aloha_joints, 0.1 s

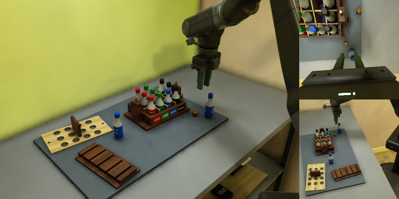R joints 62 46 69 1 63 -21, 283 -550 151, 4 -3 -100, -67 -75 0, 30. Torso joints 507. Base. Camera 396 431 621, 8 -87 -48, -100 -8 -2
[1.080, 0.799, 1.205, 0.019, 1.093, -0.359, 0.27, 0.507, 0.000, 0.000, 0.000]

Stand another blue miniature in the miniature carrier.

[1.108, 0.789, 1.248, 0.003, 1.098, -0.380, 0.27, 0.507, 0.000, 0.000, 0.000]
